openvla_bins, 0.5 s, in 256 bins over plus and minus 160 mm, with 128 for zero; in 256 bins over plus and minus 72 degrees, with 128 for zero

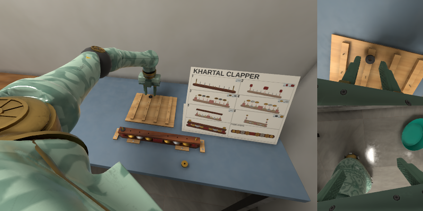R 353 749 160, -1 70 71, 1 71 -70, 110. L -47 -71 815, -1 69 72, 99 13 -11, 40. Base. Head 43 46. Camera 1402, 0 -70 -72

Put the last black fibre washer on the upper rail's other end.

128 128 128 128 128 128 255 128 137 136 128 128 128 93 128 128 128 128 128
